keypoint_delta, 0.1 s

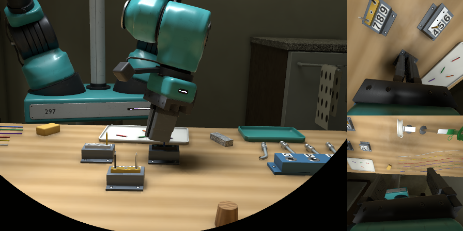R -384 -78 623, 0 100 0, -96 0 -27, 94. L -21 193 642, -23 97 -11, -43 0 90, 8. Camera 1067, 1 24 97, 100 -3 0

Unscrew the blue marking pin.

L501500493505500530485500516
